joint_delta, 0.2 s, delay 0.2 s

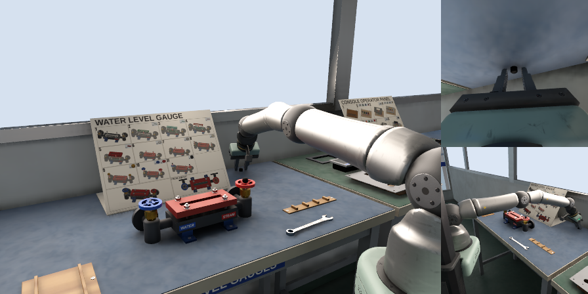R joints 62 80 -11 27 7 42 8, 391 -776 869, 15 -50 -85, 96 29 0, 30. Torso joints 545. Camera 321 472 1262, 12 -96 -24, -99 -12 0

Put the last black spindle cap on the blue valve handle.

R501499501503500498499478
